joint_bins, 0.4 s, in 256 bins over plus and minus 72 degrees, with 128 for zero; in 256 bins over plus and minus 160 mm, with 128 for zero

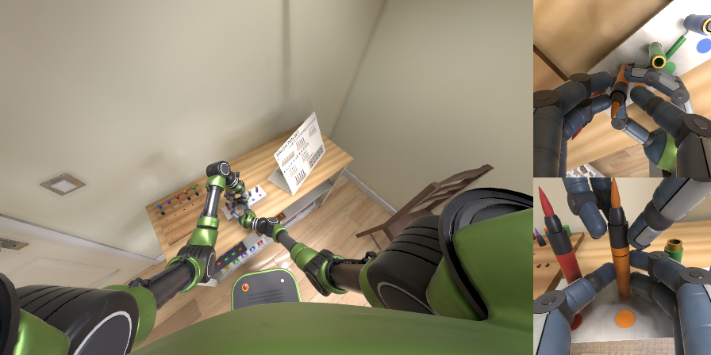R joints -28 2 53 120 -48 -40, 521 89 66, 88 46 -11, 46 -89 0, 8, tips 0 -12 145, 12 13 146, -12 12 146. L joints -12 14 83 32 -100 90, 528 87 111, 2 15 -99, -30 -94 -15, 17, tips 0 16 145, 12 -18 147, -12 -17 146. Torso joints 747. Base. Camera 103 -10 939, 53 -8 -84, -15 -99 0

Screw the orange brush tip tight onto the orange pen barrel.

128 128 128 128 128 128 0 128 128 128 128 128 128 128 128 128 124 120 139 103 167 209 25 128 125 128 128 133 128 128 132 128 128 128 128 128
